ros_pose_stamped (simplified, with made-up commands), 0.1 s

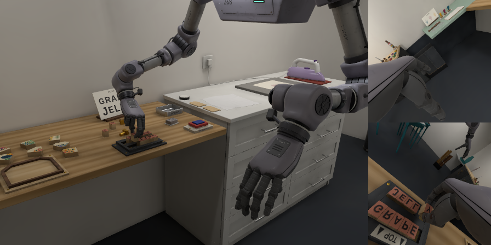R 270 -351 70, 13 1 -99, -1 100 1, 21, tips 15 28 124, 22 63 126, 5 64 125, -12 42 56, -28 40 52. L 346 327 166, 0 0 -100, -100 0 0, 96, tips 15 12 123, 26 -105 124, 5 -106 125, -16 -106 122, -40 -102 103. Base. Camera 830 673 544, -58 -74 -35, -79 61 1
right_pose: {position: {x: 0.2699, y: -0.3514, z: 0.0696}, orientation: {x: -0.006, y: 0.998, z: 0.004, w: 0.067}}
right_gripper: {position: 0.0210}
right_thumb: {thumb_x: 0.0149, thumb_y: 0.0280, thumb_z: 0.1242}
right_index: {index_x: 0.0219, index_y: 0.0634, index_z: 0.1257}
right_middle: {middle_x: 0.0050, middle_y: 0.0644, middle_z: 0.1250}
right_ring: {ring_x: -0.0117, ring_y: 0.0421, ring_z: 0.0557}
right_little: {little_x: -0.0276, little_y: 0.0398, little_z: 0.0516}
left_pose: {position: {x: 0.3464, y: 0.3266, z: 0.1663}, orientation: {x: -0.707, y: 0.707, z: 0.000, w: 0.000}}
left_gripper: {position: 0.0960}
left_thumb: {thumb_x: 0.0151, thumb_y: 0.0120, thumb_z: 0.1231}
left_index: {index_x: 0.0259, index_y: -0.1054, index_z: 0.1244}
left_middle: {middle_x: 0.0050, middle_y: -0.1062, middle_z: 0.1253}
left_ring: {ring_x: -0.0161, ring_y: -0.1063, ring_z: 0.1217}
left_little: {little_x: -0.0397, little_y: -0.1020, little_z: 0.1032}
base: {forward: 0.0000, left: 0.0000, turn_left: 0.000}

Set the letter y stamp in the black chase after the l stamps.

right_pose: {position: {x: 0.2688, y: -0.3515, z: 0.0566}, orientation: {x: 0.007, y: 0.998, z: 0.010, w: 0.061}}
right_gripper: {position: 0.0064}
right_thumb: {thumb_x: 0.0169, thumb_y: 0.0454, thumb_z: 0.1193}
right_index: {index_x: 0.0209, index_y: 0.0531, index_z: 0.1225}
right_middle: {middle_x: 0.0050, middle_y: 0.0571, middle_z: 0.1221}
right_ring: {ring_x: -0.0115, ring_y: 0.0417, ring_z: 0.0564}
right_little: {little_x: -0.0274, little_y: 0.0398, little_z: 0.0515}
left_pose: {position: {x: 0.3464, y: 0.3268, z: 0.1664}, orientation: {x: -0.707, y: 0.707, z: 0.000, w: 0.000}}
left_thumb: {thumb_x: 0.0150, thumb_y: 0.0120, thumb_z: 0.1231}
base: {forward: 0.0000, left: -0.0001, turn_left: 0.000}
